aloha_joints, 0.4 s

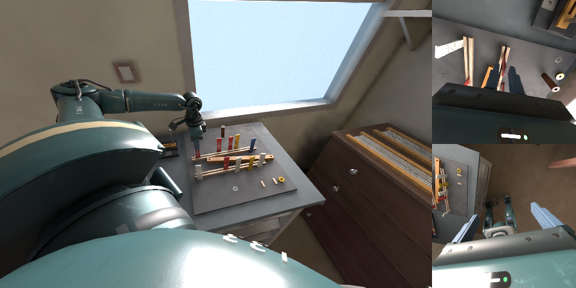R joints 150 30 -117 91 -41 98 -128, 390 -145 473, 0 0 -100, 0 -100 0, 110. L joints 92 90 -107 106 -94 77 -12, 351 475 104, 0 0 -100, 48 88 0, 20. Torso joints 454. Base. Head 47 42. Camera 86 61 548, 51 54 -67, 73 -68 0
[1.614, 1.577, -1.861, 1.858, -1.643, 1.339, -0.214, 0.18, 2.609, 0.527, -2.041, 1.589, -0.715, 1.714, -2.235, 1.00, 0.454, 0.000, 0.000, 0.000, 0.821, 0.734]

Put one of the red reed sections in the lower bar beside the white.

[1.608, 1.575, -1.865, 1.857, -1.646, 1.328, -0.213, 0.00, 2.609, 0.527, -2.041, 1.588, -0.715, 1.714, -2.235, 1.00, 0.454, 0.000, 0.000, 0.000, 0.820, 0.734]
